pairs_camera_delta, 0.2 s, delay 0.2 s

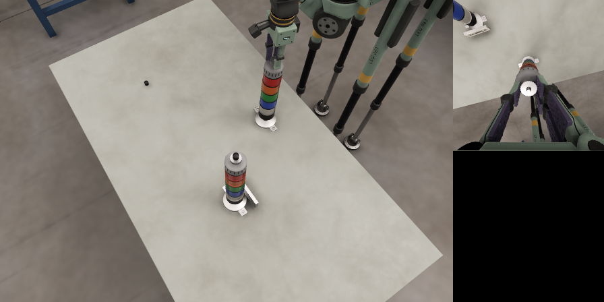R 141 -267 1016, 1 45 89, -29 -85 44, 27. Base. Camera 1117, -1 -45 -89

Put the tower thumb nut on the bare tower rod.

position x=+0 y=-1 z=+0 rotation rx=+0.5 ry=+20.9 rz=+41.2 grip=-6 | base forward=+0 left=+0 turn_left=+0.0
